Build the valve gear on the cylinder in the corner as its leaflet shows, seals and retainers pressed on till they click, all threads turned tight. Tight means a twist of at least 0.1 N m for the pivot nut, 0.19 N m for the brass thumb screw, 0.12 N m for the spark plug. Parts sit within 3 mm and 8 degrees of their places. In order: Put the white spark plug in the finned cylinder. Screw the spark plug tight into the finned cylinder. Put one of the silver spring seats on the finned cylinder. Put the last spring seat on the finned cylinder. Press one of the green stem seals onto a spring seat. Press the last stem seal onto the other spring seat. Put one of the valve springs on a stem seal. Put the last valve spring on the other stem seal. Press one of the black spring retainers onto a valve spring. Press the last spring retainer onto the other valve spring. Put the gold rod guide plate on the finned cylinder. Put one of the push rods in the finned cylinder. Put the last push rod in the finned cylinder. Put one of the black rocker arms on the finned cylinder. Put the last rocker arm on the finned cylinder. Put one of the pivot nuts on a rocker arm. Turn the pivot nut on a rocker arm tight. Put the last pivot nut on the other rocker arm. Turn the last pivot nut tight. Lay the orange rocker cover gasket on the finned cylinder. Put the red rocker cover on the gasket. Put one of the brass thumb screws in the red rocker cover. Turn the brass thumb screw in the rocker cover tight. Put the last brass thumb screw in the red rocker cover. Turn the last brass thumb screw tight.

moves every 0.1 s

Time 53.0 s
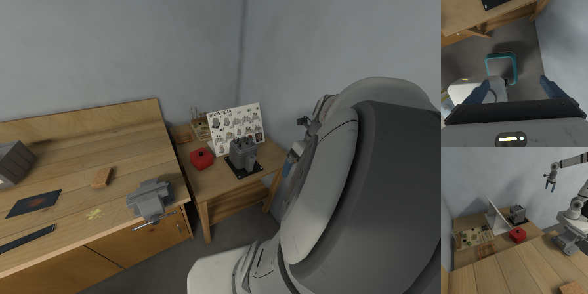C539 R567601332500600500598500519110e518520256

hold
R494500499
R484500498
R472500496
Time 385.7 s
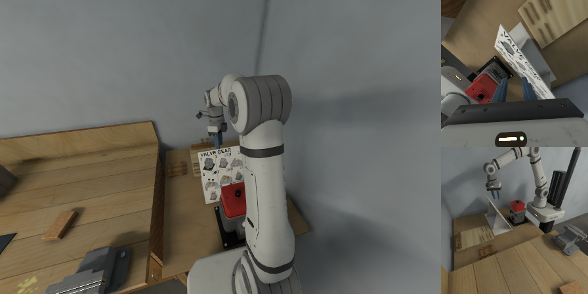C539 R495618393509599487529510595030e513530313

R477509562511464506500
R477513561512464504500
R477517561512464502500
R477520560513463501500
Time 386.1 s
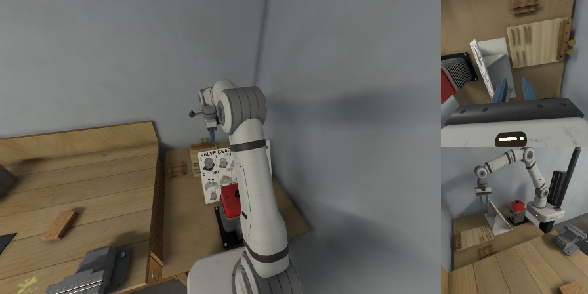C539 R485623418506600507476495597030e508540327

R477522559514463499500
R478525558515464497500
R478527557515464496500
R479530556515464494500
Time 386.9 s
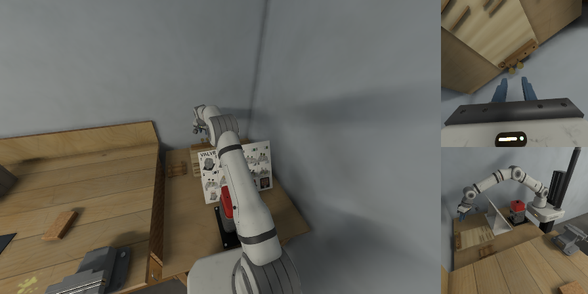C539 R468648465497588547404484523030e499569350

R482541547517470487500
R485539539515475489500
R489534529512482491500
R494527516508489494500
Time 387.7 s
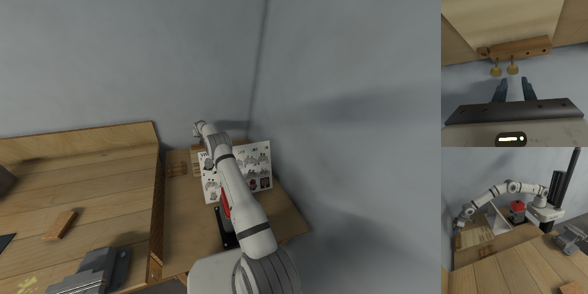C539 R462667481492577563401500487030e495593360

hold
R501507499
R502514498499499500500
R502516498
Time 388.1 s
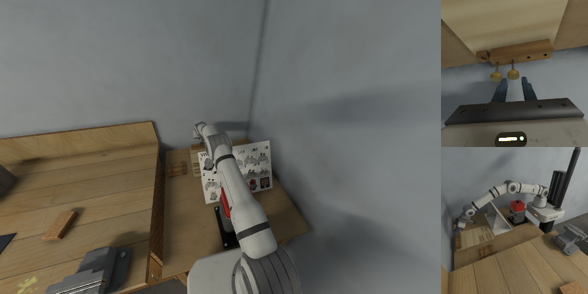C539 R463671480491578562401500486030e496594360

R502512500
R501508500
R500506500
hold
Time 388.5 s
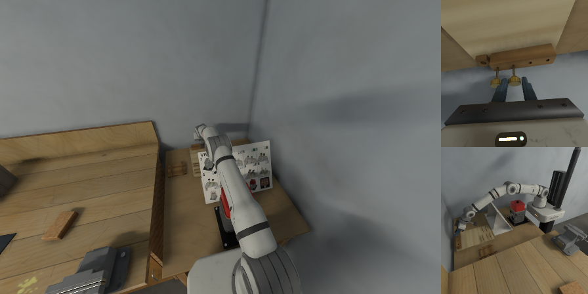C539 R463675480491578562401500486030e496597361

hold
R500499500500500500469
hold
hold
hold
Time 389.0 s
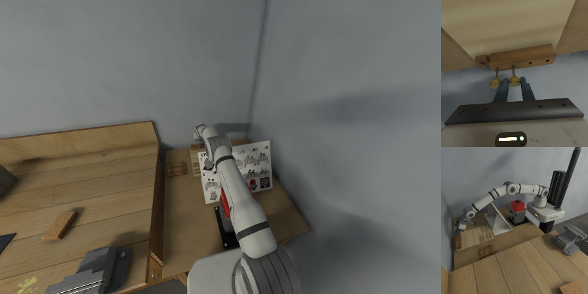C539 R463675480491578562401500486025e496597361

hold
hold
R500490499
R500479499
R499467496500502501500
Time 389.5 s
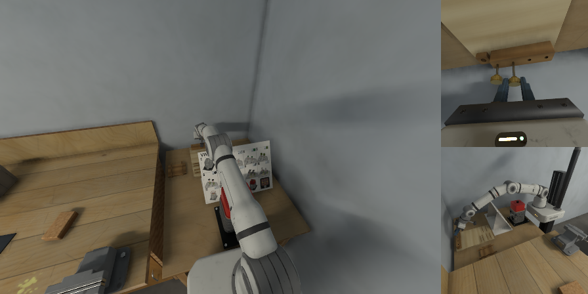C539 R463671480491578562401500486025e496594360

R497461489498504503500
R491459473494509506500
R487459457491514509500
R486463448489518510500
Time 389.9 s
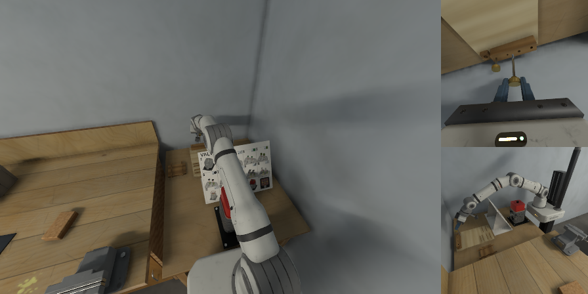C539 R459655470492581558400491499025e495577353

R488465445488519510500
R490467444488520509500
R493468443488521508500
R496470442488522506500
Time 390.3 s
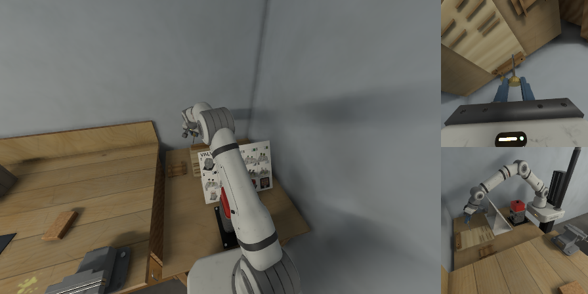C539 R455640447495588546407480530025e494557340

R498471441488523505500
R501472440489523503500
R504473440490523502500
R508475440490523501500
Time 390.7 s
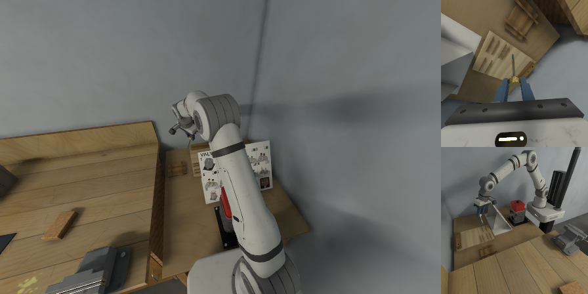C539 R455629422503594533423481561025e495543325

R512476440491524499500
R515478440492524497500
R518480440492523496500
R522482441493522494500
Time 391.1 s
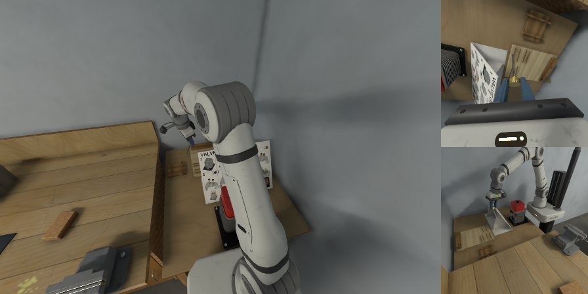C539 R459620400513597522444489582025e499533311

R526484442494522493500
R529486443495522491500
R532488444496521490500
R535490445497519489500
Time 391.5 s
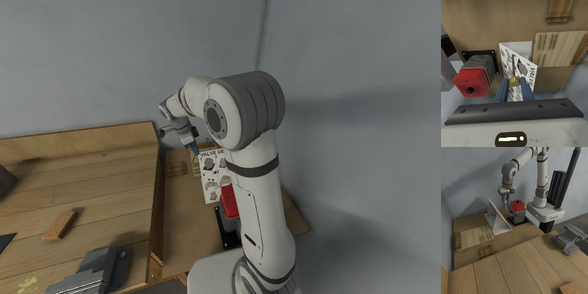C539 R472613373529595507476500597025e505526297

R537492446498518488500
R540495448499517487500
R542498451499516486500
R545501453500514486500
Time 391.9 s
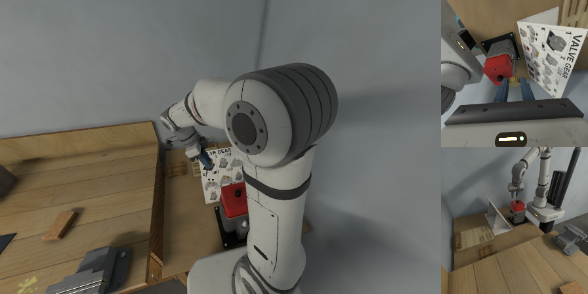C539 R486611354544590498497503600025e512521285

R545504456501513486500
R539507463501510487500
R531509473500507490500
R519513485500504494500
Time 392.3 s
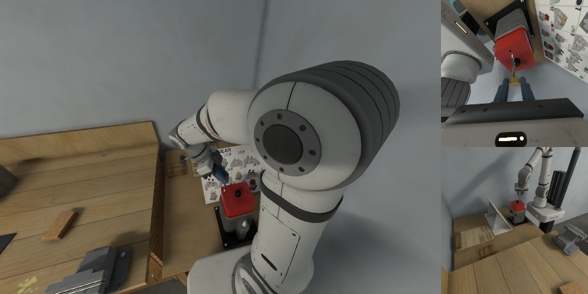C539 R504614335560580490515500599025e518520278

R509515494500502497500
R502511498
hold
hold
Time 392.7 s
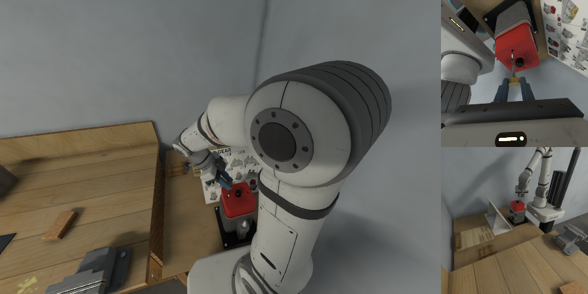C539 R506618334562578489517500599025e517520279

hold
R498502501
R497504502
R498507501
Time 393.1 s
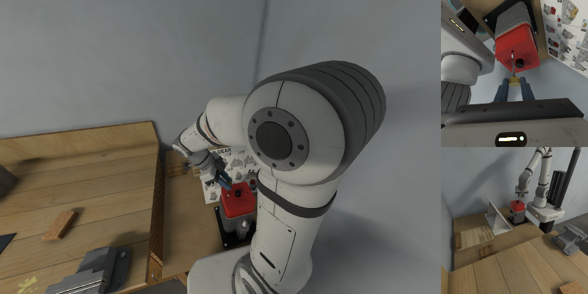C539 R505619334562578489517500599025e516520280

R500509500
R500509500
R500507500
R500504500
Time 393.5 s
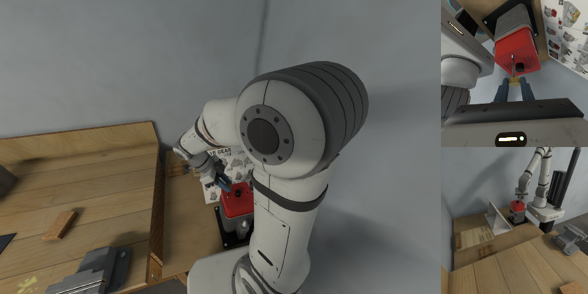C539 R505623334561578489517500599025e514521282

hold
hold
R500503500
R500507500
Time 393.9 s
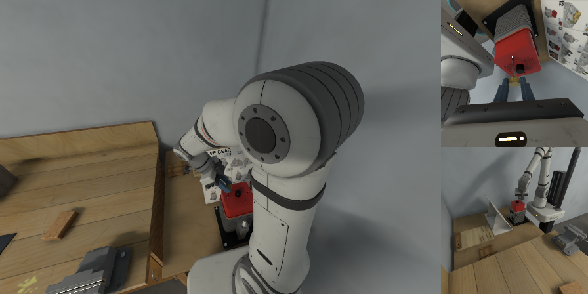C539 R505624334561578489517500599025e514521282

R500511500
R500514500500501500500
R500518499
R500521500
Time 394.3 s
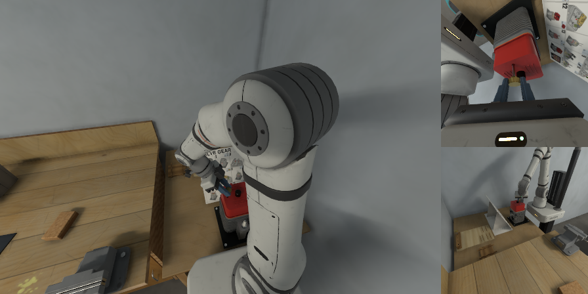C539 R505631334561578489518500598025e511522286

R500520500
R500517500
R501512500
R501508500
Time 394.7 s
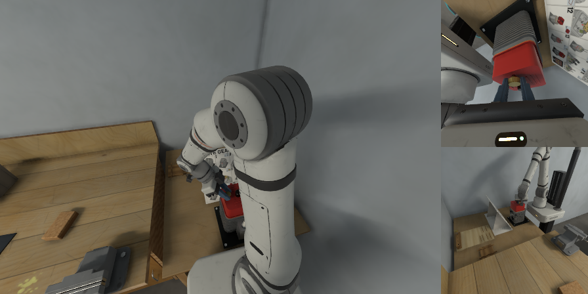C539 R505637334562578489518500598024e508523291

R500504501
hold
hold
R500504501500499500510
hold
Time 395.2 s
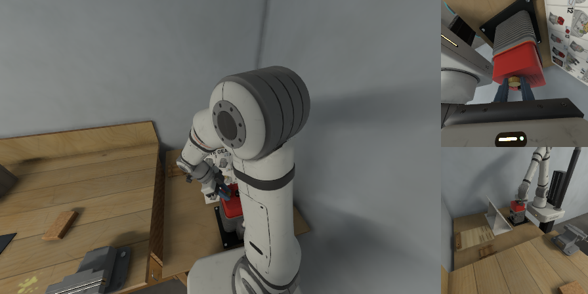C539 R505637334562578489517500599024e507523291

hold
R501503501
hold
hold
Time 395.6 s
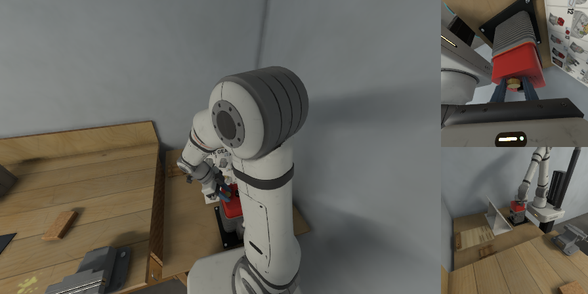C539 R505638334562578489517500599034e507523291

R499499500501501507500
R498499500503501519500
R498498500505500527500
R498499500506500530500
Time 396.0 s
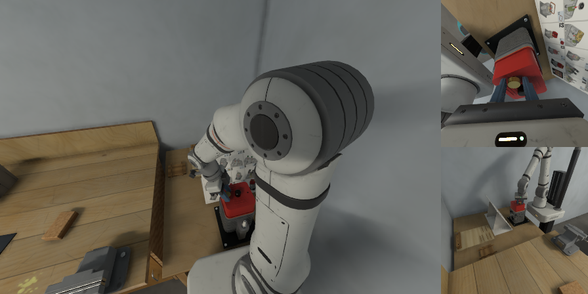C539 R504638334538592493517500598034e515521283

R497501501506500531500
R497503501505500531500
R498502501503489524500
R499501501501469511500
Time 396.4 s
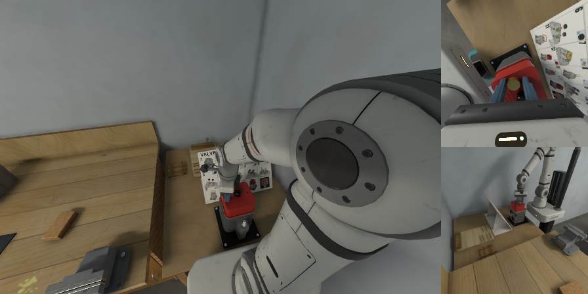C539 R504639335500600500506500600034e525519269

R499500500500454502500
R500500500500449500500
R500499500501449500500
R500500500501449500500
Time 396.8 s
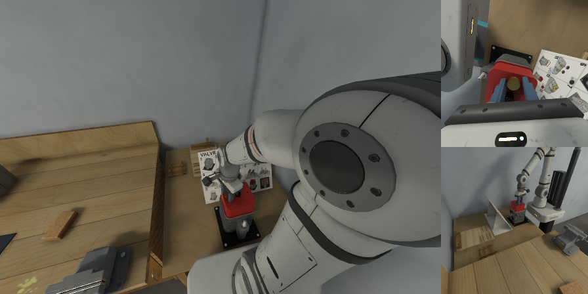C539 R504639334500600500438500578034e525519268

R500500500500449500500
R500500500500449500500
R500500500500449500500
R500500500500449500500
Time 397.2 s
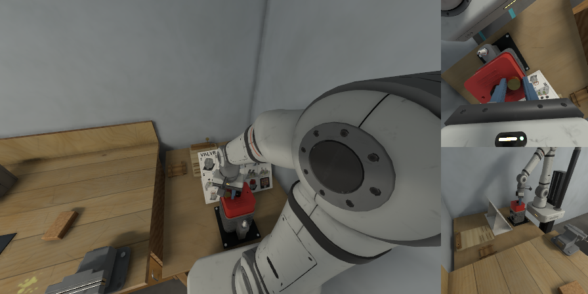C539 R504639334500600500401500515034e525519268

R500500500500460500466
R500500500500480500500
hold
hold
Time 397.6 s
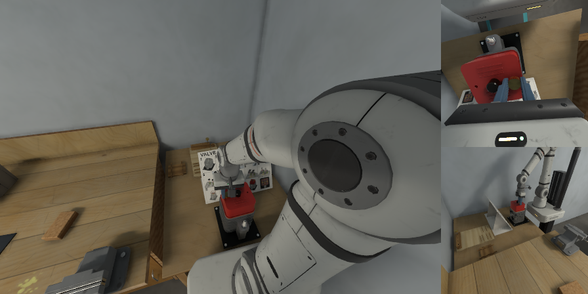C539 R504639334500600500401500488025e525519268

hold
hold
R500499500500512500500
R500499500500533500500
R500499500500548500500
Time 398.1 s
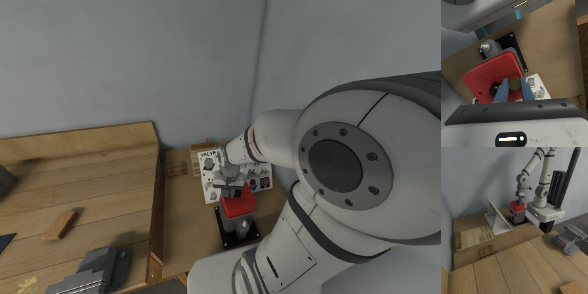C539 R504639334500600500402500519025e525519268

R499499500500553500500
R499499500500554500500
R499499500500554500500
R498499500500554500500
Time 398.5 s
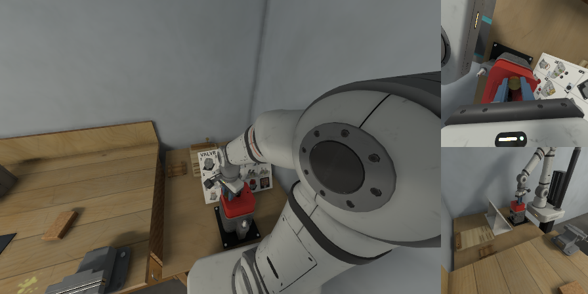C539 R504639334500600500436500577025e525519268

R498499501500554500500
R498499501500554500500
R498499501500554501500
R498499502500554501500
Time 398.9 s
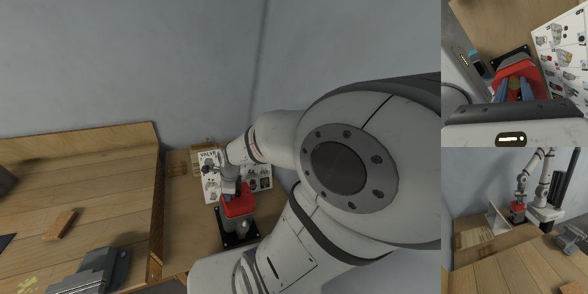C539 R504639334500600500519500598025e525519268

R498499502500554501500
R498499502500553501500
R498499503500553501500
R498499503500554501500
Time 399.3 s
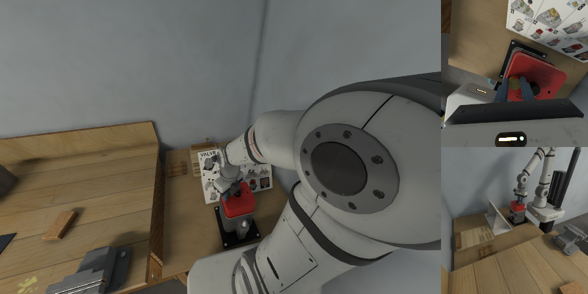C539 R504639334500600500583499557025e525519268

R498499503500554501500
R498499503500554501500
R499499504500554501500
R499499504500554501500
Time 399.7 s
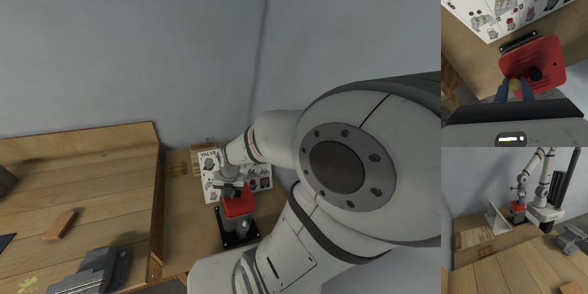C539 R504639334500600499598500481025e525519268

R500499504500554501500
R500499504501554500500
R500499504501554500500
R501499503501554500500
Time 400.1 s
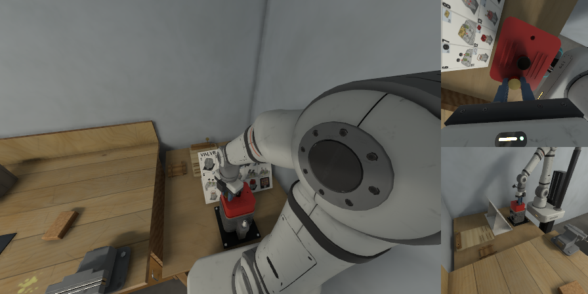C539 R504639334500600499556500417025e525519268

R501499503500554500500
R501499503500554500500
R501499503500553500500
R501499502500553500500
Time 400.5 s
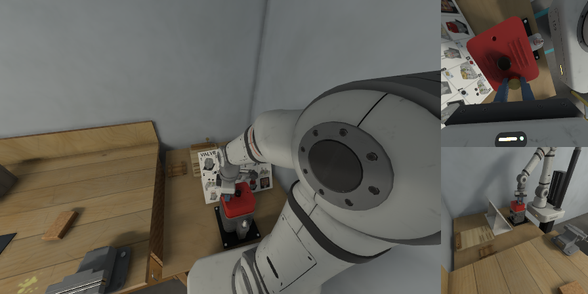C539 R504639334499600500481500402025e525519268

R501499502500554500500
R501499501500554500500
R501499501500554500500
R501499501499542500500
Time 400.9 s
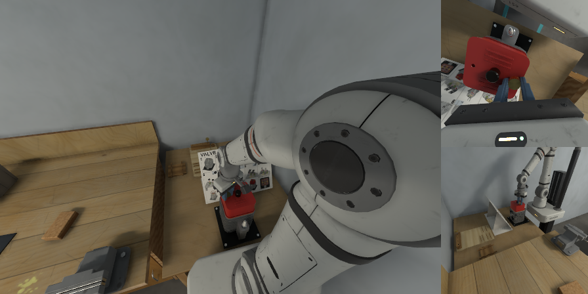C539 R504639334500600500418500443025e525519268

R501499501499521500500
R500499500500506500500
hold
hold
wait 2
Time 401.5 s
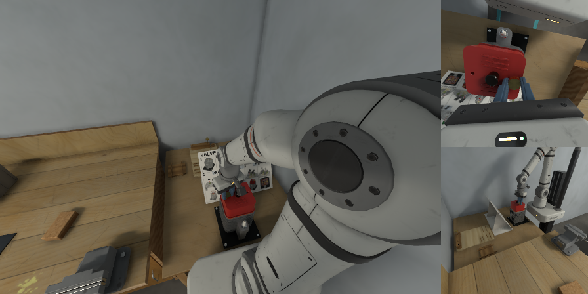C539 R504639334500600500412500452025e525519268

R500498500
hold
hold
R500498500500500500510
R500498500500500500509
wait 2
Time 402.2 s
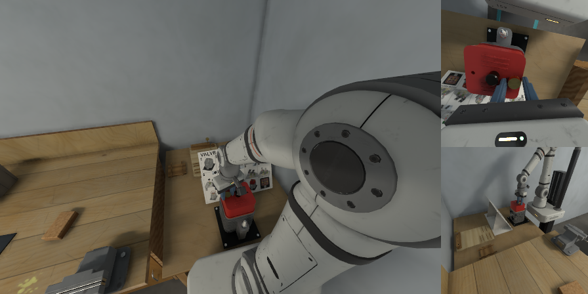C539 R504639334500600500412500452034e525519268

R500500500500487500500
R500500500500466500500
R500500500500450500500
R500500500500444500500
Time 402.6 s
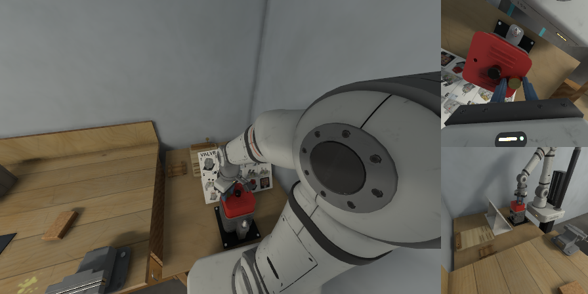C539 R504639334500600500440500420034e525519268

R500500500500443500500
R500500500500444500500
R500500500501444500500
R500499500501444500500
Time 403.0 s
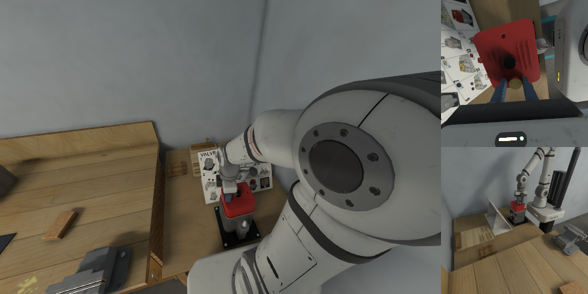C539 R504639334500600500517500402034e525519268

R500499500500443500500
R500500500500443500500
R500500500500444500500
R501500500500444500500
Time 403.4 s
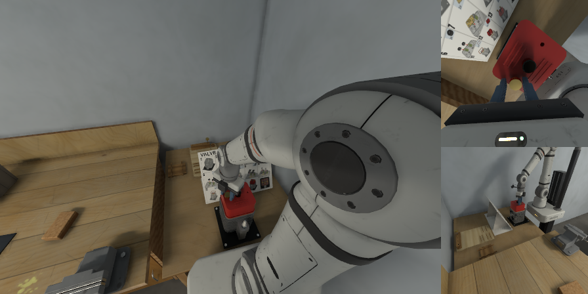C539 R504639334500600500578500438034e525519267

R501500500500444500500
R500500500501444500500
R500500500501443500500
R500500500500443499500
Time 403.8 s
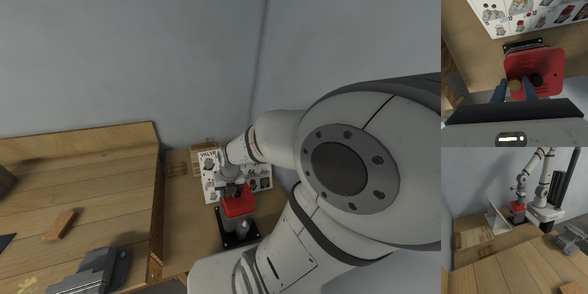C539 R504639334499600500597500525034e525519267

R500500500500444499500
R500500500500444500500
R500499500500444500500
R500499500500443500500
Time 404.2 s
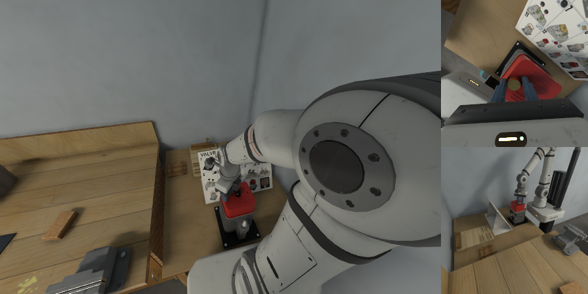C539 R504639334500600500556500583034e525519268

R500500500501443500500
R500500500501444500500
R500500500500444500500
R500500500500444500500
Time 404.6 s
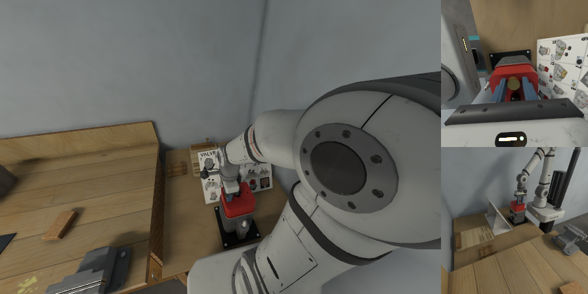C539 R504639334500600500468500595034e525519268

R500500500500444500500
R500499500501443500500
R500500500501455500500
R500500500500478500500
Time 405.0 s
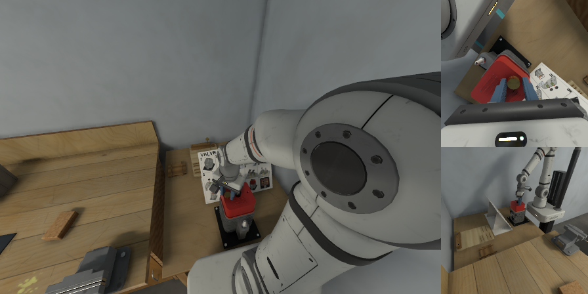C539 R504639334500600500411500546034e525519267

hold
hold
R500500500500500500466
hold
